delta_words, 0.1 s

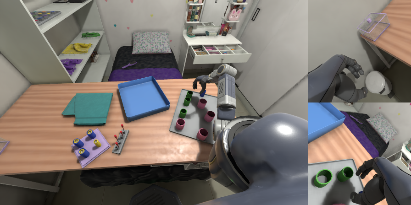R 300 560 606, -1 100 -1, -40 1 91, 41, tips 15 19 124, 24 75 126, 6 75 126, -10 40 66, -22 39 60. L -580 498 -19, 0 100 0, 98 0 -19, 29, tips 14 -25 124, 24 -69 125, 6 -69 125, -10 -40 66, -21 -39 60. Base. Head -26 49. Camera 665, 0 75 66, 100 0 0

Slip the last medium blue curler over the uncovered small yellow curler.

R right 42 down 3 away 26 cw 5 tipright 1 open 1t499501500m500500500r500500500l500500500 L right 0 close 1t500500500m500500500r500500500l500500500 B500500500
